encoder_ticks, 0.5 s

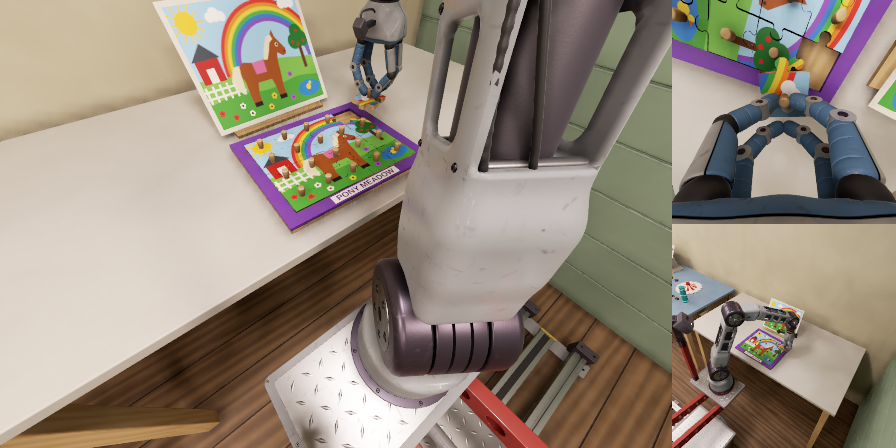R joints 33 13 102 0 66 -53, 720 -268 78, -1 0 -100, 94 34 -1, 8, tips 19 -11 146, 18 13 146, -18 5 146, -18 -7 146. Torso joints 124. Base. Camera 302 146 328, 49 -36 -79, -59 -81 0
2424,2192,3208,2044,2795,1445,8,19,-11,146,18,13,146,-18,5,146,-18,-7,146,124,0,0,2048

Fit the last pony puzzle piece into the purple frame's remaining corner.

2369,2205,3232,2048,2757,1734,0,19,-6,144,18,5,143,-18,-3,142,-18,0,143,124,0,0,2048
